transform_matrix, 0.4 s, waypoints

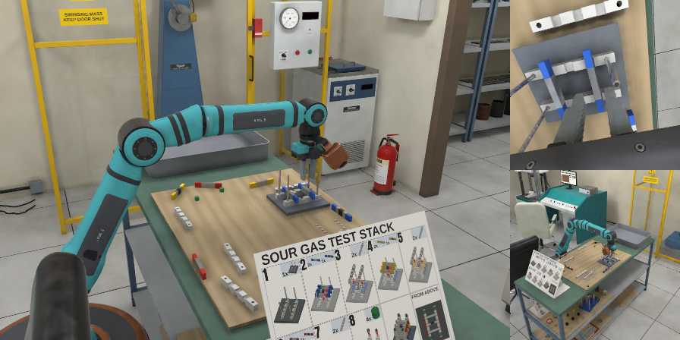R 640 602 108, 0 0 -100, 66 75 0, 25. Base. Camera 1065 -829 758, -37 84 -39, 92 40 1
matrix: -0.748 0.664 -0.001 0.640 0.664 0.748 -0.003 0.602 -0.001 -0.003 -1.000 0.108; gripper: 0.025
base: 0.000 0.000 0.000

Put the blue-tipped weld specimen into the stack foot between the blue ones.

matrix: -0.754 0.657 -0.002 0.674 0.657 0.754 0.000 0.589 0.002 -0.002 -1.000 0.182; gripper: 0.034
